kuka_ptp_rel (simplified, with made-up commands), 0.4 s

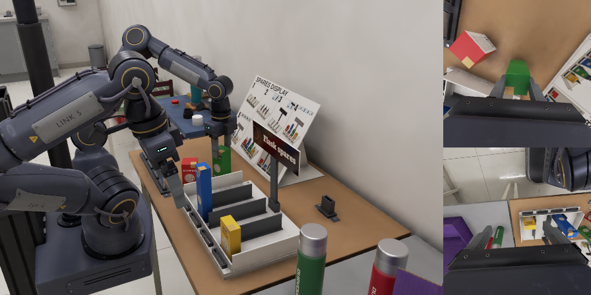R joints -21 -46 -15 111 -33 102 -3, 165 -380 293, 20 0 -98, 0 100 0, 110. L joints -1 39 30 95 -40 67 -20, 462 76 97, -1 0 -100, 93 38 -1, 45. Torso joints 466. Base. Camera 13 -1000 667, 35 83 -43, 92 -40 -3

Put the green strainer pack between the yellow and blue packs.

L: PTP_REL {A1 -1.01, A2 -2.07, A3 1.15, A4 -1.84, A5 1.98, A6 3.54, A7 -0.94}
L: GRIP(42.7)
